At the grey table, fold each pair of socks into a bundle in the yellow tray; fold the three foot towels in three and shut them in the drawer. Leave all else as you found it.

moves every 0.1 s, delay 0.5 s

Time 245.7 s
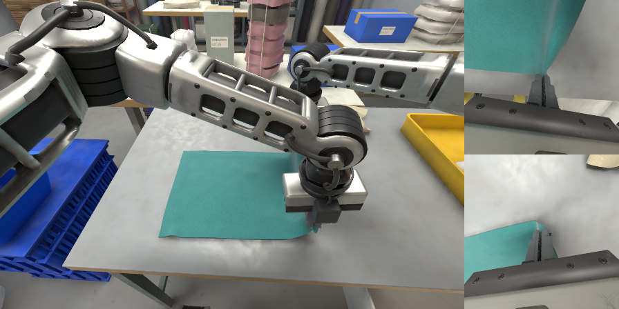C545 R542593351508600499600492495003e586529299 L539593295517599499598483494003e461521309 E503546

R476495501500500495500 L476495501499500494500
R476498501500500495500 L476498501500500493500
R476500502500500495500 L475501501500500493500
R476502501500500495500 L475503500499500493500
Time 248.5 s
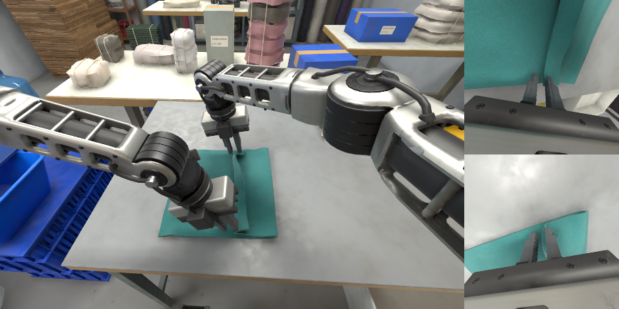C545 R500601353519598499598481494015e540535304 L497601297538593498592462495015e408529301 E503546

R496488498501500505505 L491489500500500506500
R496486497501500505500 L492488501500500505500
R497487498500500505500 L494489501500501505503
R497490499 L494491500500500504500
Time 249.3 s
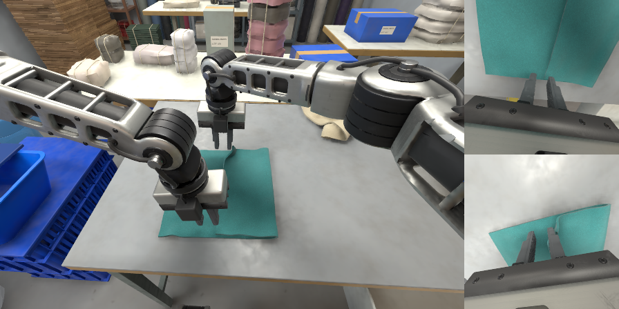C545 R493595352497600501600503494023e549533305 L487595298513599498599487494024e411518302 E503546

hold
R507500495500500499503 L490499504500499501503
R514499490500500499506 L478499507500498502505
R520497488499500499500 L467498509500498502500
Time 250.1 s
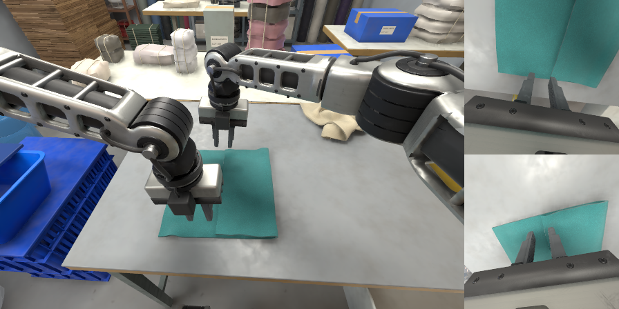C545 R495593350496600501600504494029e555532305 L481593299509600499600491496029e407517300 E503546

R520498474 L463498519500496504500
R509498466500500499500 L476499526500497504500
R499499460 L490500533
R493501458499500499500e506496498 L497501538
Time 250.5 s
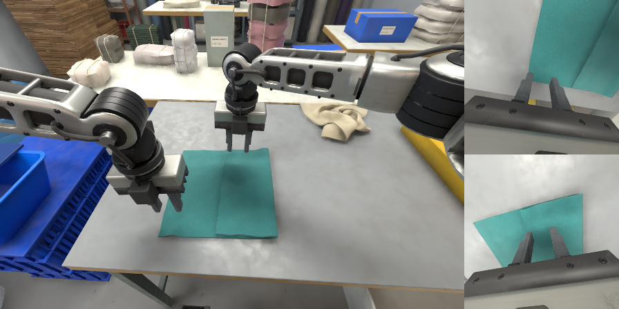C545 R505592344498600500600502494037e564531305 L465592303505600500600495499037e396517292 E503546

R491501457e501495499 L499501540e514496514
R489501458 L500502541
R487502459 L501501542
R482503462 L501503541
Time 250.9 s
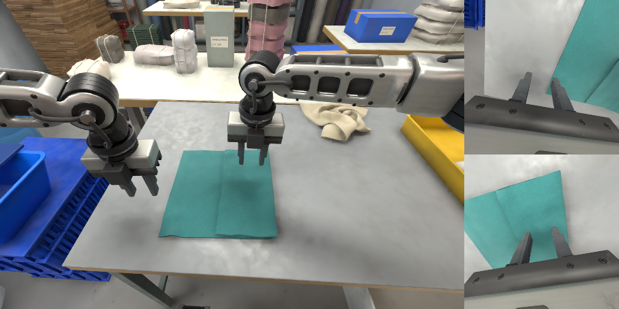C545 R511591331500600501600500495037e576529302 L452591313500600499600500504037e388518284 E503546

R477504467 L503504539501501500500
R469505477500499501500 L510505531501502499500
R462507486 L517507522501502499500
R458508492499499501500 L520508515501502499500
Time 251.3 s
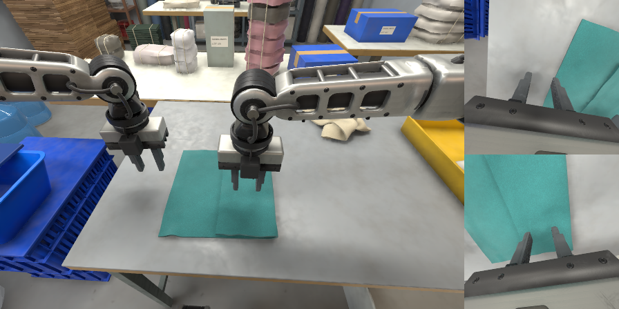C545 R506591310500600500600500495037e577527302 L452592333500600499600500504037e396518292 E503546

R457508495 L522508512500503499500
R457507496500499501500 L522507511
R459507496 L521507510501502500500
R467506496501499501500 L517506508501502500500
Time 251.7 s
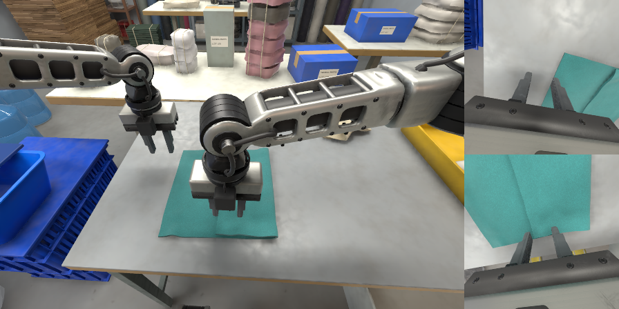C545 R495593300500600500600500496037e569528304 L455594346501600499600499502037e403520297 E503546

R476504497 L512505506
R488502498 L507502504
R496501499
hold
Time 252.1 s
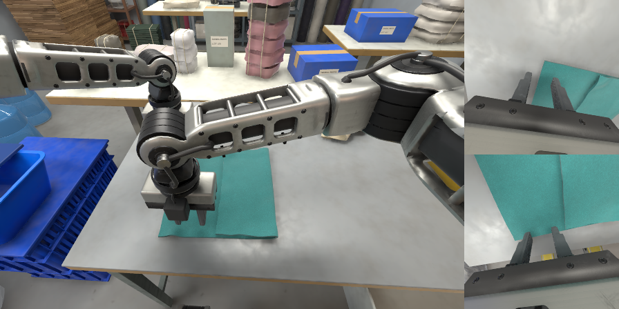C545 R474597297499600499600501497037e546532305 L465597352502600499600498498037e414523304 E503546

hold
R500505501 L500505500
R500511501500500501500 L501510499
R499513500 L501513499500500499500
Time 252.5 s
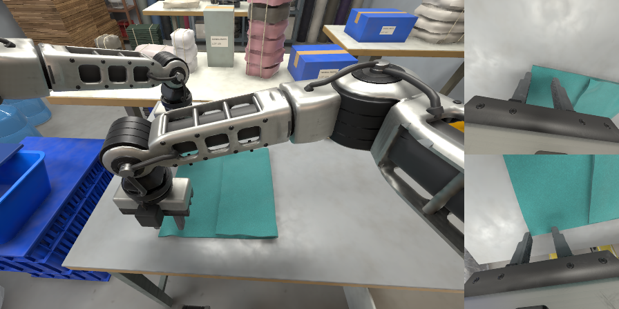C545 R468598296499600500600501497037e540533304 L469599354502600500600498497037e417524306 E503546

R499511500 L501512499e502502501
R499507499 L500507499e502500501
hold
hold
hold
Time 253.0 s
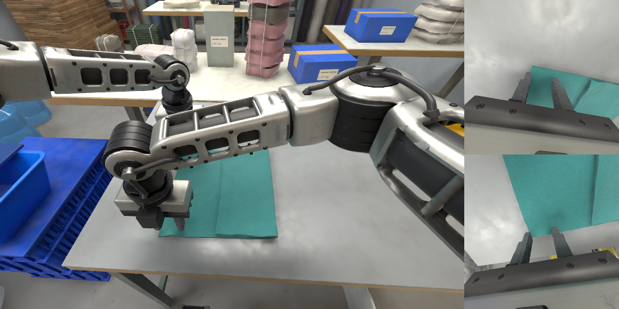C545 R468601297498600500600502497037e540535303 L469601353502600500600498497037e418526306 E503546

hold
R500501501 L500502500
R500502501 L500503500
R500503500 L500503500
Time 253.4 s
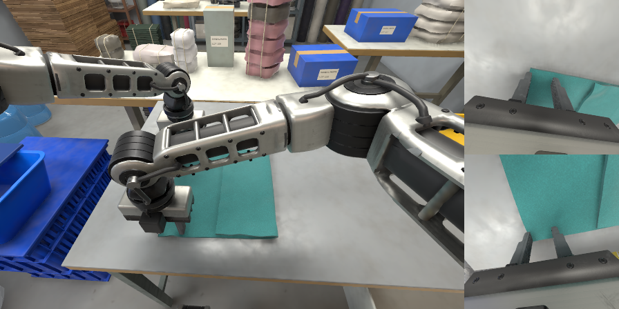C545 R467604296498600500600502497037e539536303 L469604353503600500600497497037e418526306 E503546

R500504500 L500502500
R500504500 L500502500
R501503500499500500491 L500502500500500500492
R502503500 L502502500
R503503500500500500495 L503502500500500500494
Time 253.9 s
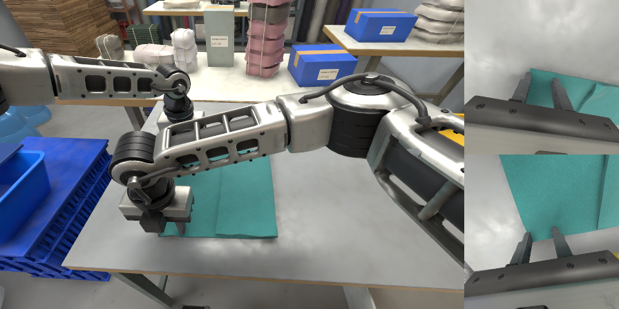C545 R467604297498600500600502497037e539536303 L469605353503600500600497498037e418526306 E503546

R504504500 L504503500
R504504500500500500492 L504503500500500500493
R505503500 L504502500
R505503500499500500494 L503503500500500500493
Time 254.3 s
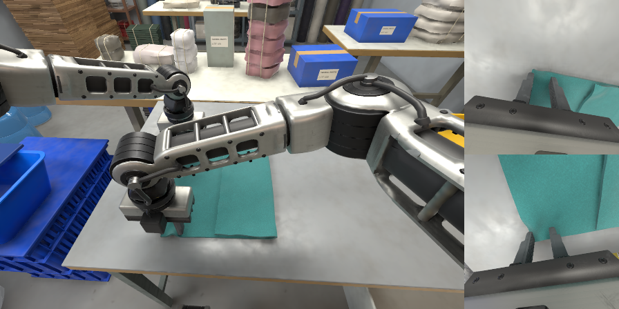C545 R467605297498600500600502497028e539537304 L470605353503600500600497498029e418527307 E503546

R505504500 L504503500
R504504499500500500496 L504503500500500500496
R505503499 L504503500
R505504499 L503503501
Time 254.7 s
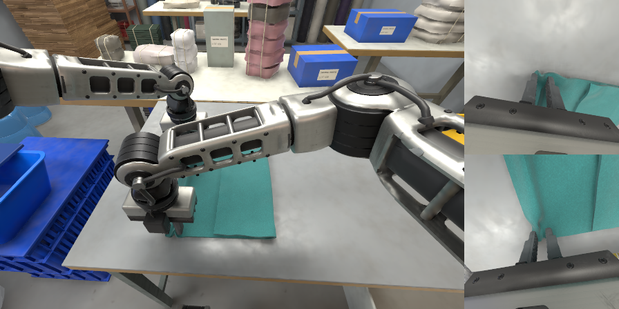C545 R469605297498600500600502497016e540537304 L471605353502600500600498497017e419527307 E503546

L503503501
R502503499
hold
R502504499499500499490
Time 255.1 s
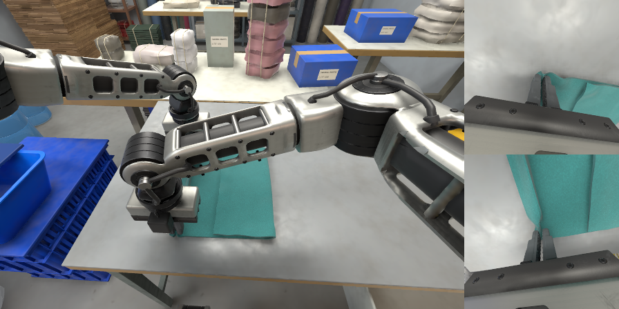C545 R470604297497600501600503498006e543536304 L473605353502600500600498497005e421527307 E503546

hold
R501503499
R501504499499500500500
hold
R501503499
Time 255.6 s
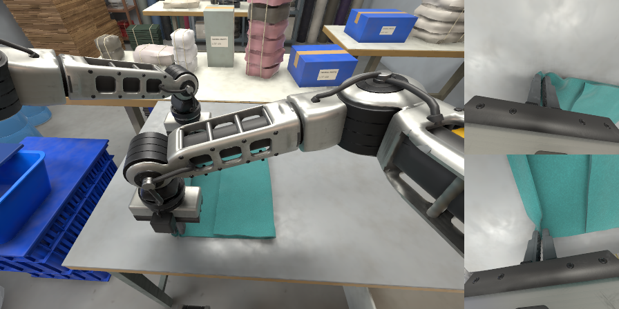C545 R471604297497600501600503498006e543536304 L473605353502600500600498497005e421527308 E503546

hold
hold
hold
R501504499
